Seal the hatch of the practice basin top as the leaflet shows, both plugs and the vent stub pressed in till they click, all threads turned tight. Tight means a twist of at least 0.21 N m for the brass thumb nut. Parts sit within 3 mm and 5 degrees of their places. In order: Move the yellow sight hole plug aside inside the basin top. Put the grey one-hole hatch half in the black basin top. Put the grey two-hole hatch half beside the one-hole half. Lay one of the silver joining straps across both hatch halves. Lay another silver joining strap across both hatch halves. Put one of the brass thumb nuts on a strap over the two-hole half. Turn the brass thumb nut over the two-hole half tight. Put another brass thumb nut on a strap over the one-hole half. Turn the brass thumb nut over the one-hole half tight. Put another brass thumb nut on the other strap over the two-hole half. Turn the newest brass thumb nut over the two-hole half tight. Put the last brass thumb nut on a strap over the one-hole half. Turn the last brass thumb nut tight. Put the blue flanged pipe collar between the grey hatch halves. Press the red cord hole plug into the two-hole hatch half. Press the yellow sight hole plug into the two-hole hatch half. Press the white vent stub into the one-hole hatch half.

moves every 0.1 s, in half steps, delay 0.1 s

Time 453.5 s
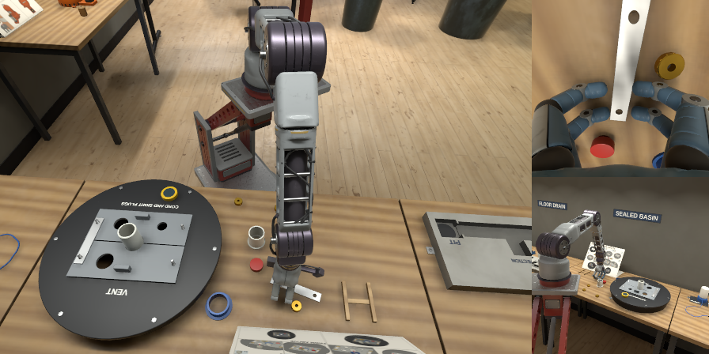C548 R516707335500600500477500403032t518476630i518524631m482524631r482476630e513564386

R499500496r500497500
R498502494t500499500
hold
R499500498
hold
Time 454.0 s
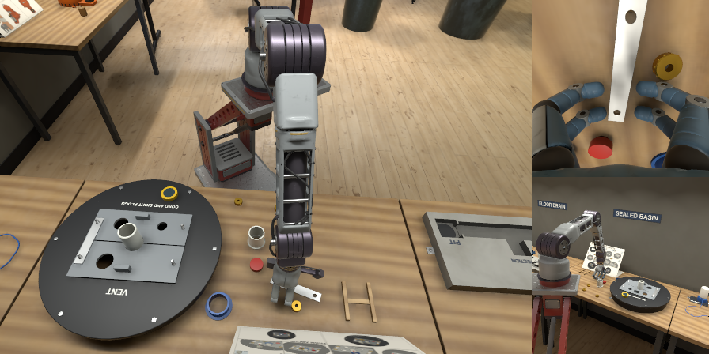C548 R516707334500600500477500403037t518474631i518527631m482526631r482473631e513564386

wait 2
R504500499502506499500t500501500i500499500m500499500r500501500
R506500498502514499500t500504499i500495498m500495498r500504498
R509502498500518500500t500502500i500498500m500498500r500501500
R510502500500518500500i500497499m500498499r500502499
R507504499500514500500i500501501m500501501r500500501
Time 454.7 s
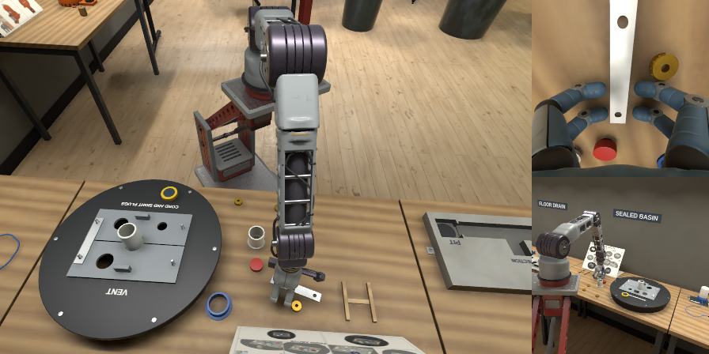C548 R518707334500600500466501406032t518476630i518524630m482523630r482475630e514565386

R504504499500510500500
hold
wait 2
Rt500503500i500497500m500497500r500503500
Rt500505500i500495500m500495500r500505500
hold
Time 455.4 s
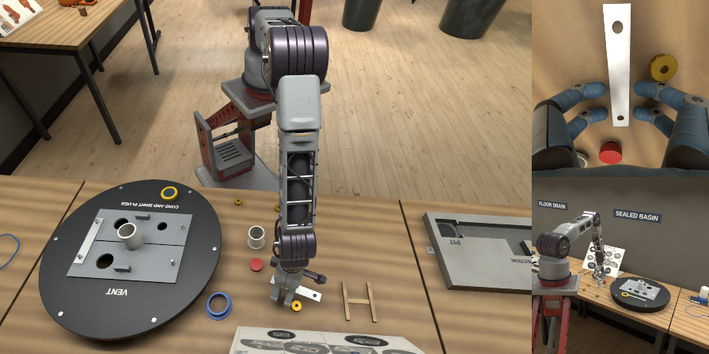C548 R518708334500600500462500407030t518477630i518523630m482523630r482477630e514565386

Rt500503500i500495500m500495500r500505500
Rt500502500i500495500m500496500r500505500
Rt500502500m500496500
Rt500500501i500501500m500501500r500499500
Rt500500499i500497499m500497499r500503499
Rt500502498i500495497m500495497r500505497
hold
Rt500503499i500494498m500494498r500506498
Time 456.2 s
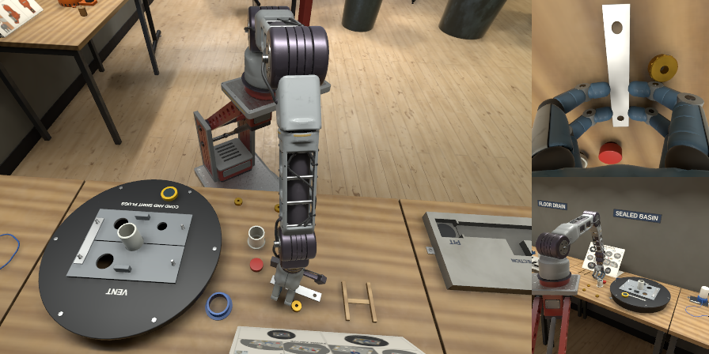C548 R518707334500600500462501407019t518482630i518516630m482517630r482482630e514565386

Ri500495499m500495499
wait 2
R500498500r500506498
R500492500
R500486500
R500480500
R500482500
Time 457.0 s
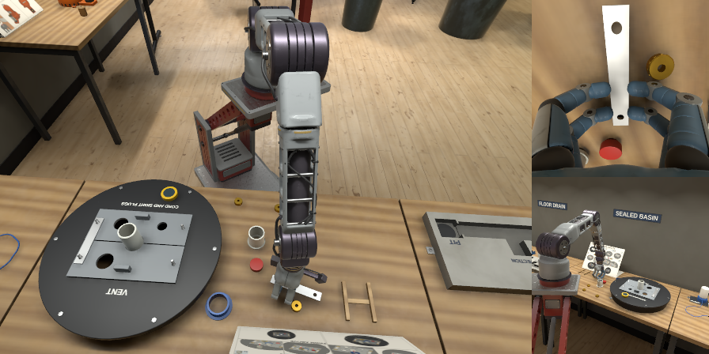C548 R518705334500600500462500407018t518482630i518516630m482517630r482482630e514563386

R500484500
hold
hold
hold
hold
R500494500
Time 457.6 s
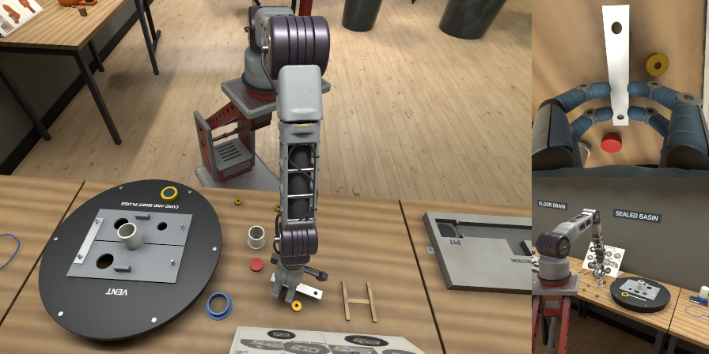C548 R518703334500600500462501407018t518482630i518516630m482517630r482482630e514561387

R498488501
R492482503500504500500
R482480506500508500500
R460474514500518500500
R438468521500528500500
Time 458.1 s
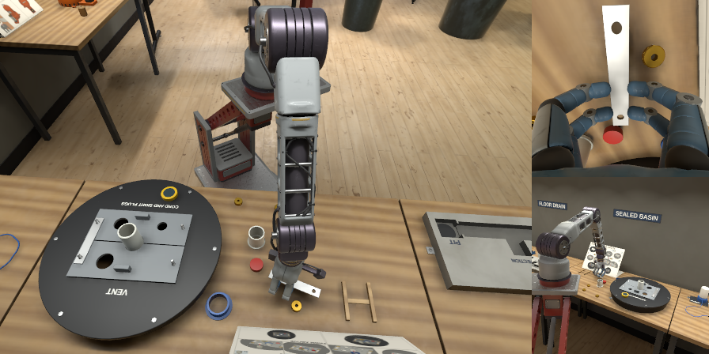C548 R515698335500600500457500410018t518482630i518516630m482517630r482482630e511557388

R412466531500540500500
R396466536500548500500
R385466541500552500500
R384464543500554500500
R382464541501556502500
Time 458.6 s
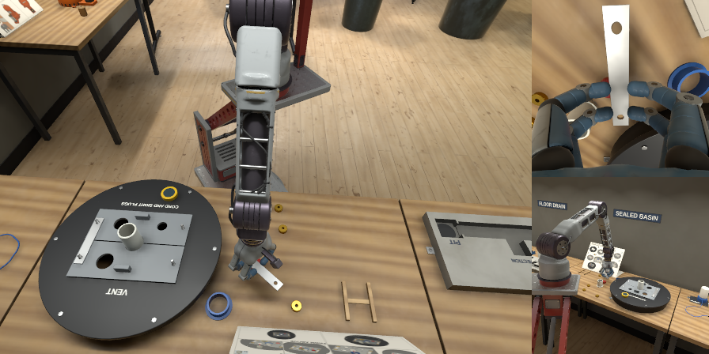C548 R489690345501600500424500435018t518482630i518516630m482517630r482482630e494545394

R382466541501556502500
R382466541501556502500
R382466541500556500500
R384470540500556500500
R391478539500554500500
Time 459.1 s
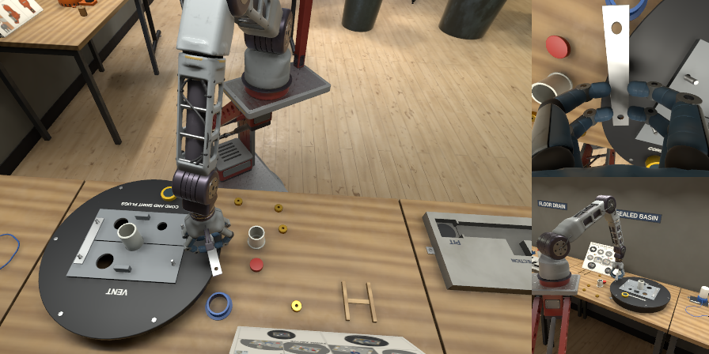C548 R459681356501600499402501480018t518482630i518516631m482517630r482482630e475537403

R407490534501546502500
R427502527501534502500
R454512516501522502500
R475516507500512500500
R491512502
